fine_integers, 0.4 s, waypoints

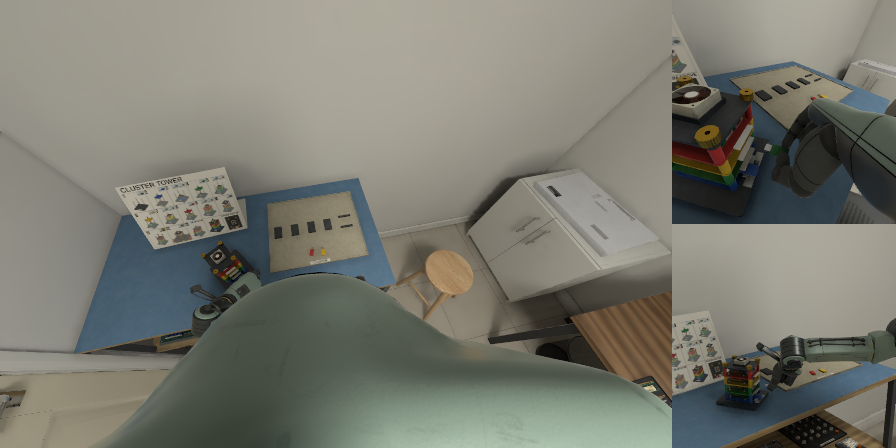R 444 278 59, 41 22 -89, 48 -87 1, 3, tips 23 41 129, 24 71 132, 8 54 76, -13 52 67. Base. Camera 97 -14 941, 52 -11 -85, -20 -98 0
44389,27787,5890,-28548,-7425,-7040,272,2289,4056,12899,2395,7098,13160,812,5379,7623,-1340,5194,6729,0,0,0

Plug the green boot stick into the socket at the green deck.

44664,31136,5602,-28188,-8012,-6892,0,2396,5278,12292,2614,5934,12527,812,5380,7569,-1338,5198,6721,12,-1,-4
